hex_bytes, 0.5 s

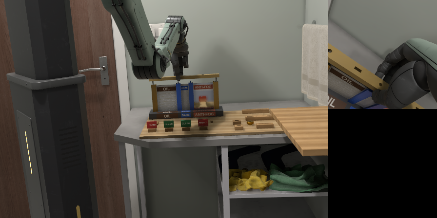R 48 247 1702, 5 100 2, 10 -3 99, 19, tips 19 37 149, 31 74 150, 8 75 150, -14 52 67. Base. Camera 444, -2 23 97, 100 7 0

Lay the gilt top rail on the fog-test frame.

80780588E800800800F68800800800800800800800800800800800800800800800
